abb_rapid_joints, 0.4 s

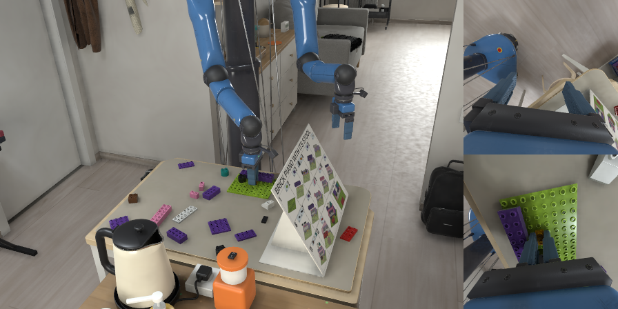R joints -8 15 66 0 -81 135, 513 -153 33, 0 0 -100, 80 -60 0, 15. L joints 0 8 98 0 -106 -93, 482 216 156, 0 0 -100, 100 -5 0, 94. Torso joints 818. Base. Camera 1867 -563 938, -85 21 -49, 27 96 -6
T_ROB_R: MoveAbsJ [-8.1,14.9,66.2,0.2,-81.1,135.2], vmax, fine, tool0;
T_ROB_R: g_MoveTo 14.7;
T_ROB_L: MoveAbsJ [0.0,7.8,98.1,-0.2,-105.8,-92.7], vmax, fine, tool0;
T_ROB_L: g_MoveTo 94.0;
Set_torso [818.2];
Set_base [0.0,0.0,0.0];

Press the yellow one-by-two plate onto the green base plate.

T_ROB_R: MoveAbsJ [-8.2,15.0,66.0,0.1,-80.9,135.2], vmax, fine, tool0;
T_ROB_R: g_MoveTo 29.7;
T_ROB_L: MoveAbsJ [0.0,7.8,98.0,-0.2,-105.8,-92.7], vmax, fine, tool0;
Set_base [0.3,0.0,0.0];
